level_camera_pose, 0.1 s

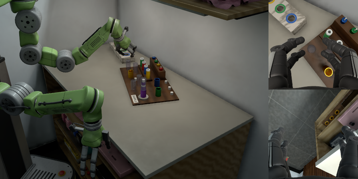R -143 716 724, 0 100 0, 28 0 96, 126, tips 18 -74 147, 18 74 147, -18 74 147, -18 -74 147. L -41 630 1501, 30 79 53, 87 0 -48, 40, tips 18 28 147, 18 -28 146, -18 -28 147, -18 28 147. Base. Camera 1556, 0 51 86, 100 1 0
R464679431500600500528500596126t500500500i500500500m500500500r500500500 L490658625530579553587500452040t500500500i500500500m500500500r500500500 B500500500

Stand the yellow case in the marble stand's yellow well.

L493659612530580552587500450040m500501500
